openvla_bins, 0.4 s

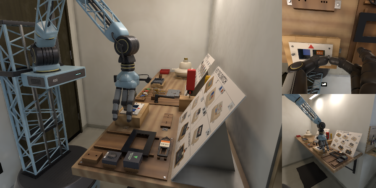R -54 65 824, 1 95 30, -25 30 -92, 1, tips 0 -15 158, 30 95 176, 0 10 160, -30 95 176. Base. Camera 384, -1 -95 -30

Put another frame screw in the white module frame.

129 135 130 128 128 128 0 128 128 128 128 128 128 128 128 128 128 128 128 128 128 128
